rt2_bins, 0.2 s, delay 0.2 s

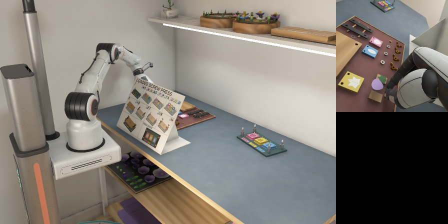R 600 382 57, 11 -1 -99, -1 -100 1, 0, tips 21 57 176, 23 78 178, 9 64 89, -14 60 80, -31 60 72. Base. Camera -299 -1318 799, 47 79 -38, 86 -52 -1

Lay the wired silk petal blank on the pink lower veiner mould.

0 146 96 132 129 127 124 255 128 128 128 128 128 128 128 128 128 128 128 128 128 128 128 128 128 128
